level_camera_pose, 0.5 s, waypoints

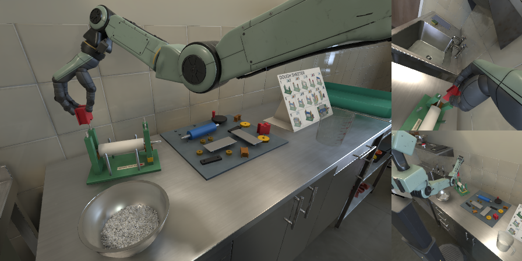R -361 195 560, 1 100 0, -96 1 -28, 23, tips 20 36 148, 27 78 150, 6 77 150, -16 76 145. Base. Camera 448, -1 45 89, 100 2 0
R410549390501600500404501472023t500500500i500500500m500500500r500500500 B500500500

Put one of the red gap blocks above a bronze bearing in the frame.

R410557390500600499404500472008t499524492i500485495m500494498r500496499
